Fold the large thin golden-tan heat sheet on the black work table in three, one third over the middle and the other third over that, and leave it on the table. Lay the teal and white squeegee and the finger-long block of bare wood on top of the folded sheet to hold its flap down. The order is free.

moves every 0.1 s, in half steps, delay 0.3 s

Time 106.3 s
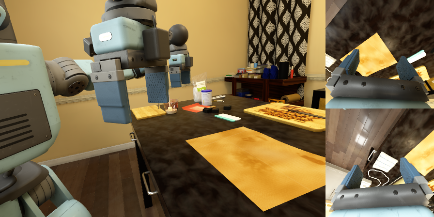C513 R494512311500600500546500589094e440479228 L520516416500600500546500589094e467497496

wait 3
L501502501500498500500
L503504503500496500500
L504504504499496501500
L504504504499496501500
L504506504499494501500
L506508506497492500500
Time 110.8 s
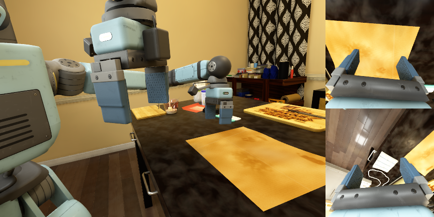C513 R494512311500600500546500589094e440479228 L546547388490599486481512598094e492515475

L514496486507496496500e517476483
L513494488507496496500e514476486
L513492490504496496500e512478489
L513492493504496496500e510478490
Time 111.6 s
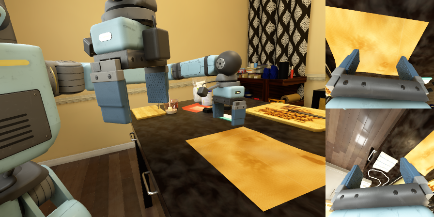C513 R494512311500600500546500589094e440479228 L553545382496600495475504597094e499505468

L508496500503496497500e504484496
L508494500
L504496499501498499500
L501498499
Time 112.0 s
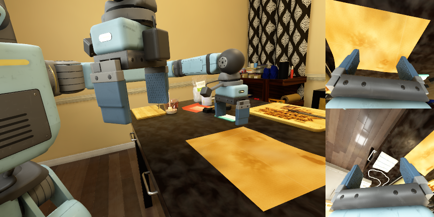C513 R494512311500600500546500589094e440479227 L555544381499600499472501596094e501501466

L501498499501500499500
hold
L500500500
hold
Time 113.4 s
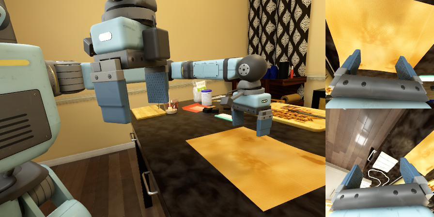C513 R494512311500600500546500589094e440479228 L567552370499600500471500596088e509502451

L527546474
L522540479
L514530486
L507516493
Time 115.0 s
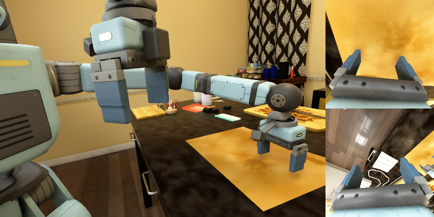C513 R494512311500600500546500589094e440479228 L580571358500600500471500596088e516510433

L500512500
L500512500
L500512500
L500500500
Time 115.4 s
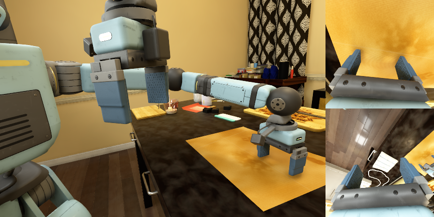C513 R494512311500600500546500589094e440479228 L580573358500600500471500596088e516511433

hold
hold
hold
hold
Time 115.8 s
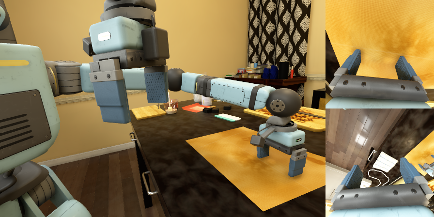C513 R494512311500600500546500589094e440479228 L580574358500600500471500596088e516512433

hold
R498516513506506494492 L500504500
R495534530512512489474 L497508500
R492554546517518483500 L486508502
R490570559525524477477 L473508506500500500500
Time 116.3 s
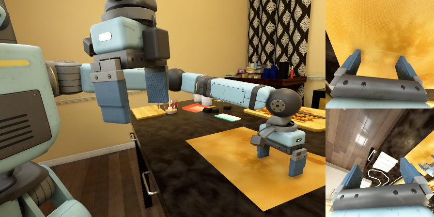C513 R494512311500600500546500589094e440479228 L580574358500600500471500596088e516511433

R487584570529530472500 L457508510
R487590576532532470477 L443508513
R487592582533532468500 L436508514
R487590579533534468482 L435508515
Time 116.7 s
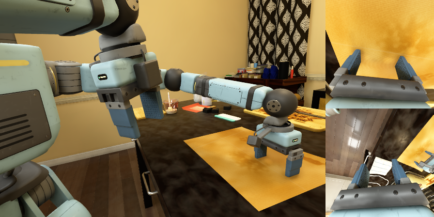C513 R492523320514598512556482581047e441487226 L577574358500600500471500596088e515512435

R490580570533532468500e505590523 L435508515500498500500e482494545
R496566562530528471495e502594528 L433510514e482492545
R501554559520520481500e507578543 L433510514
R508550564510510490500e514554556 L433510514
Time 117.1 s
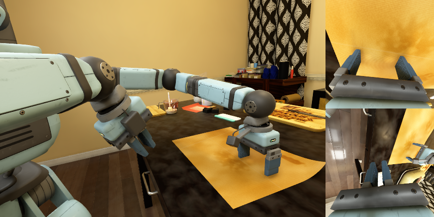C513 R490542337541587527566451557004e443502228 L564574361500600500471500596088e512512445

R521544568504504496500e518534563 L436510517
R529536569 L439510514
R532530563 L452510510
R533530557 L466510508
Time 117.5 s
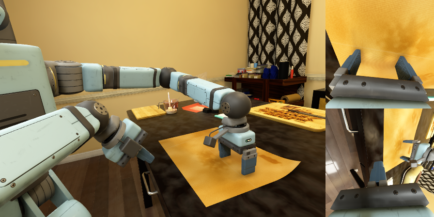C513 R490555351558575533565434538000e445519237 L550574364501600500470500595088e508510453

R529530547 L483510505
R526528536 L493510504
R524528522
R521528513
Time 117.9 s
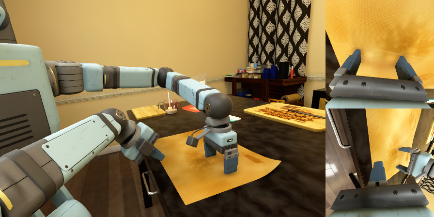C513 R496562365558574533565433537000e448523252 L540574366500600500470500595088e505510458

R513518507
hold
R501502499 L500510503500498500500
hold
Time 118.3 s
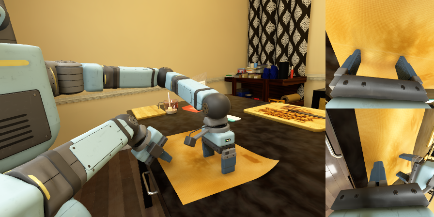C513 R501569371558574533565433537000e449526259 L539574366500600500470500595088e505510458

hold
hold
hold
R500510500 L503494500
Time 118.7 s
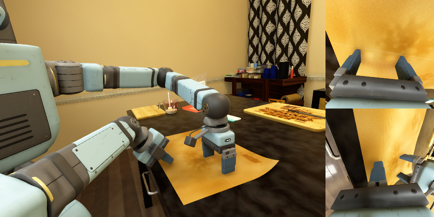C513 R502570371558574533564433537000e449527259 L539574366500600500469500595088e505510458

R500518500 L507480496
R499522499 L520472489500500500500
R497520497 L533478482501500501500
L554488470504500502500
R501518499 L572494459e534498434
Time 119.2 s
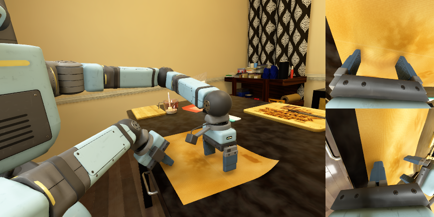C513 R502572371558574533564433537000e449528259 L540571365500600500469500595088e505509458

L579496458506500500500e534494429
R501518499 L576496464506500500500
L568502479
L562508496503500500500
